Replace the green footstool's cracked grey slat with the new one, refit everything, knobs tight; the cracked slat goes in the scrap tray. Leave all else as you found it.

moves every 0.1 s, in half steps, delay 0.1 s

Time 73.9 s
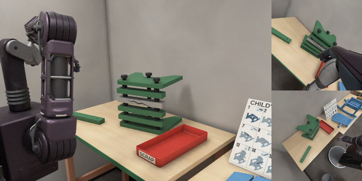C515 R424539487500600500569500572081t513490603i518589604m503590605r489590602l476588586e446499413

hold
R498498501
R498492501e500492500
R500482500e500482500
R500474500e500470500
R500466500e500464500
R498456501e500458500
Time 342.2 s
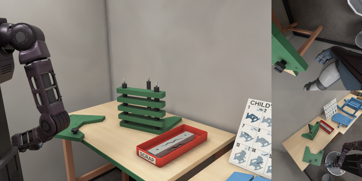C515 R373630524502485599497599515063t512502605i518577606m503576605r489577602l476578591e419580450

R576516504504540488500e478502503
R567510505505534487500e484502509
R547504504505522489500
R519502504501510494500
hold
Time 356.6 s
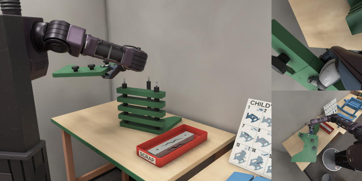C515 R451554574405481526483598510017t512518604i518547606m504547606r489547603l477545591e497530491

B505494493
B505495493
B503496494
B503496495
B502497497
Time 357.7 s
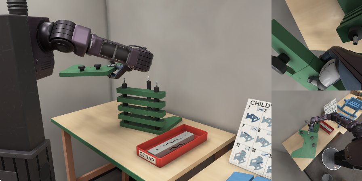C515 R459554574406481529484598511017t512518604i518547606m504548606r489547603l477545591e503530490

B501499498
Rt505537485i497469481r501490495l499499500 B501498498
B502498498
B502498498
B502498497
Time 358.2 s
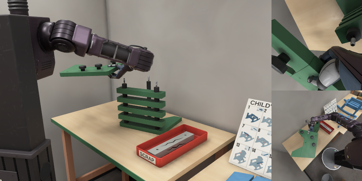C515 R460554573406481530484598511017t513518604i518547606m504547606r489546602l476545591e504530489

B502498497
Rm500480488l500499500 B502497496
B502497496
B502497496
B503497496
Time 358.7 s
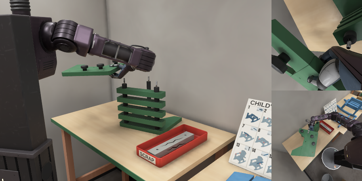C515 R463554573407481531484598511017t513518604i518547606m504547606r488546602l477544592e506530489

B503497495
B503496495
B503496495
B503496495
B503496494
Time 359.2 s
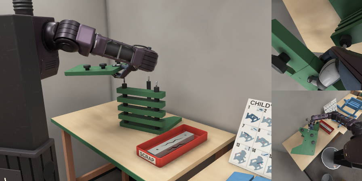C515 R467554573407481532484598511017t513518604i518547606m504547606r488546602l477544592e508530488

B504496494
B504496494
B504496495
R496500498 B503495495
B503495494
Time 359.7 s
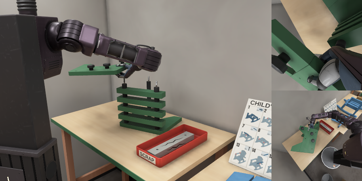C515 R472554573408482534485598511017t513518604i518547606m504547606r488546602l477544592e512530487

B503496494
B504496494
B504496495
R494492499 B504496495
B503496495
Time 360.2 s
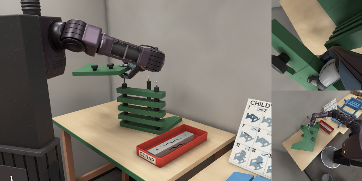C515 R477554572409481536485598512017t513518604i518547606m504547606r488546602l477544592e515530486

B503496494
B503496494
R496494498 B503496495
B503496496
B503496496
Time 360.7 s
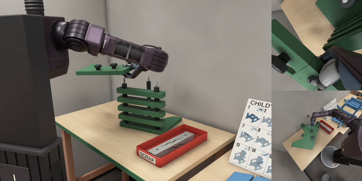C515 R482554572409481538485598512017t513518604i518547606m504547606r488546602l477544592e518530484

B503497495
B503497496
B502497496
B502497497
B502498497
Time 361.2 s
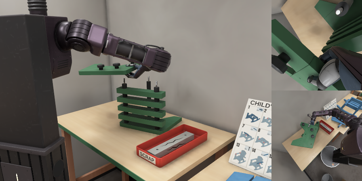C515 R486554572410481539485598512017t513518604i518547606m504547606r488546602l477544592e520530483

B502498497
B501498497
B501499498
B501499498
hold
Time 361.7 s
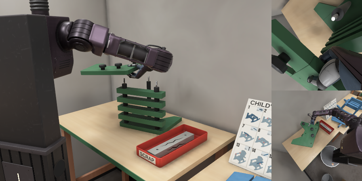C515 R488554571410481540485598512017t513518604i518547606m504547606r488546602l477544592e522530483

B501499499
hold
B502498498
Rt504537485i497468480l500499500 B507491488
B517479472
